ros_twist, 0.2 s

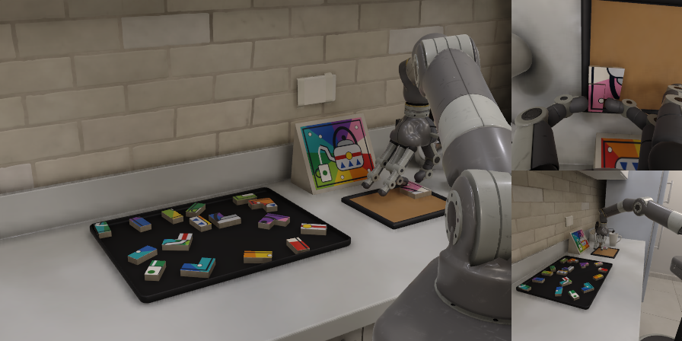R 427 -657 27, 0 1 -100, 42 91 1, 26, tips 0 -26 158, 30 121 161, 0 24 160, -30 121 161. Base. Camera -93 733 562, 55 -76 -33, -81 -58 -1

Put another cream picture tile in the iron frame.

twist: {linear: {x: 0.004, y: 0.017, z: 0.046}, angular: {x: 0.00, y: 0.00, z: 0.00}}
gripper: {position: 0.026}
thumb: {thumb_x: 0.000, thumb_y: 0.000, thumb_z: 0.000}
index: {index_x: 0.000, index_y: 0.007, index_z: -0.005}
middle: {middle_x: 0.000, middle_y: 0.000, middle_z: 0.000}
ring: {ring_x: 0.000, ring_y: 0.007, ring_z: -0.005}
cmd_vel: {linear: {x: 0.000, y: 0.000}, angular: {z: 0.00}}
